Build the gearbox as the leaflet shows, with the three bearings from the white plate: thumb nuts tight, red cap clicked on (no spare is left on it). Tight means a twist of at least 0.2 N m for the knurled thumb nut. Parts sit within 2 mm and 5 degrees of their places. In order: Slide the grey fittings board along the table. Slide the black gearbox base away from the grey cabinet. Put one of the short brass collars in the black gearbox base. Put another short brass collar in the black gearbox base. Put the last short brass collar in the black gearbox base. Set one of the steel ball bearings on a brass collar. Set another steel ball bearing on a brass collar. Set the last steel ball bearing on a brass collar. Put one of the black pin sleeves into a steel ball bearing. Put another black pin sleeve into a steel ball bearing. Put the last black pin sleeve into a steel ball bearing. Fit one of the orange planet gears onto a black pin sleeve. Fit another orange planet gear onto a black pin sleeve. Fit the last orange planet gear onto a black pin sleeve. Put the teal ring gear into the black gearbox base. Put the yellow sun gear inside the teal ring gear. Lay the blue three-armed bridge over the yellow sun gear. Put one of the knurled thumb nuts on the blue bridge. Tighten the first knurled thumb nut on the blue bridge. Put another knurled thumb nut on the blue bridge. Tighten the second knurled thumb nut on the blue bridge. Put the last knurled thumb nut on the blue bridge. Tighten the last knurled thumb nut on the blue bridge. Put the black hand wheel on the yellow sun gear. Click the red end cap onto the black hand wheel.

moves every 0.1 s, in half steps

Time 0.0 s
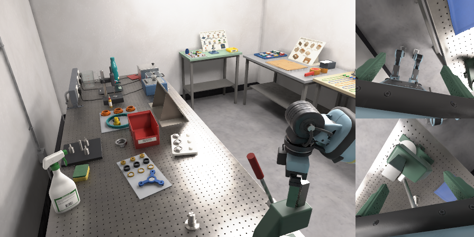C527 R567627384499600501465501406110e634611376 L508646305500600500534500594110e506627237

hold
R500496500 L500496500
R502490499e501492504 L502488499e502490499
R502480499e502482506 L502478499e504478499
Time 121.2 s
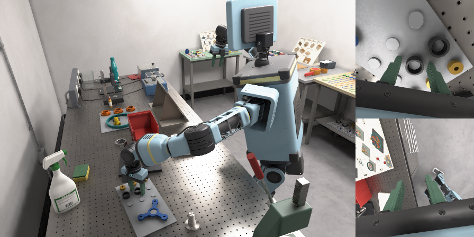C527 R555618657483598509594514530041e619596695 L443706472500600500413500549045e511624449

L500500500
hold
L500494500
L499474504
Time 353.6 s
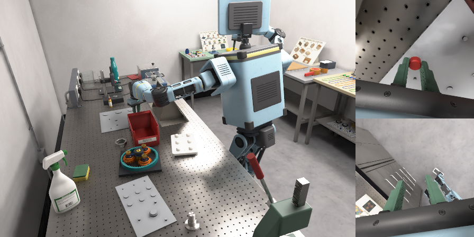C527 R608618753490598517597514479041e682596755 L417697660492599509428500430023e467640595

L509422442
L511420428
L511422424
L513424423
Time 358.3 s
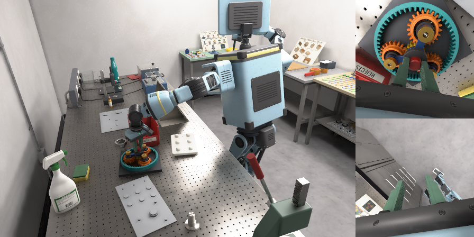C527 R608618753490598517597514479041e682596755 L438687531492599509428500431023e514609538

hold
hold
L500500500500500500510
L500500500500500500509
hold
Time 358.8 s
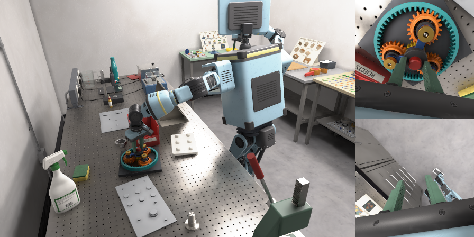C527 R608618753490598517597514479041e682596755 L438687531492599509428500431032e514609538

hold
L500498500
L503480503
L506458506
L521440516
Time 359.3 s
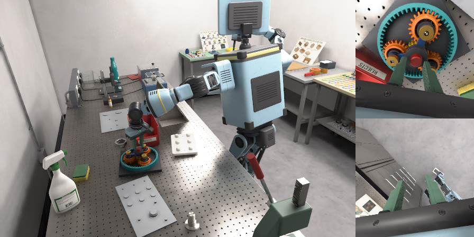C527 R607618753490598517597514479041e682596755 L438682532492599508428500431032e516606538

L537432527500500500538
L549432536
L552436539e558458496
L539452531
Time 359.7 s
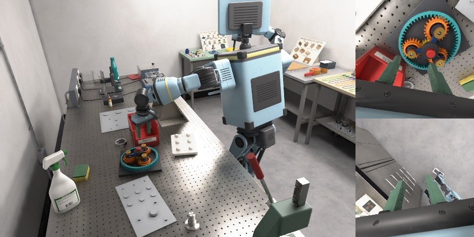C527 R608618753490598517597514479041e682596755 L448668539492599508428500431062e527596537

L523474517
L515484512
L512486511
L512486511
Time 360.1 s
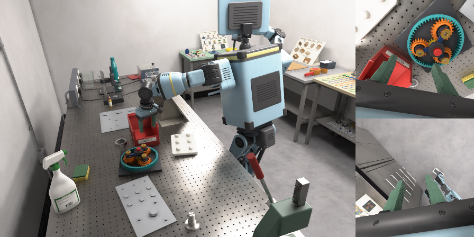C527 R607618753490598517597514479041e682596755 L452663542492599508428500431070e532593537

L514484510e515504495
L513484512502502499500e519556476
L514484510500500500500e520602465
L516480509e515594476
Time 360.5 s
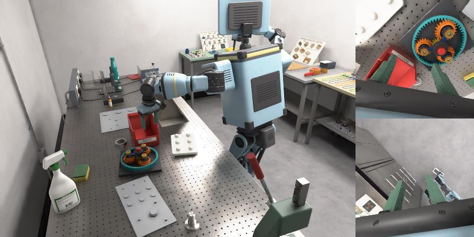C527 R608618753490598517597514479041e682596755 L455659545492599509428500431070e536603533

L519478510e510568486
L513486508e504538494
hold
hold
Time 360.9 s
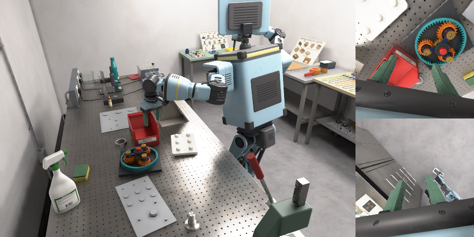C527 R608618753490598517597514479041e682596755 L458656546492599508428500431070e537613531

hold
hold
hold
hold
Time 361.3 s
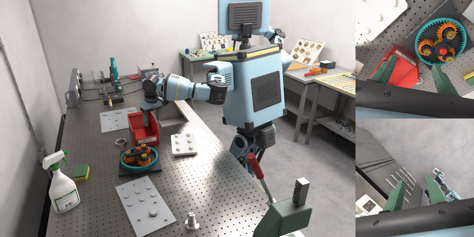C527 R608618753490598517597514479041e682596755 L457656546492599508428500431070e537613531

hold
hold
hold
hold
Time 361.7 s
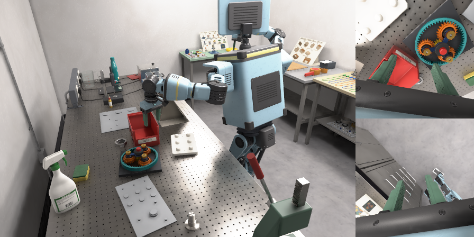C527 R608618753490598517597514479041e682596755 L457656546492599508428500431070e537613531

done
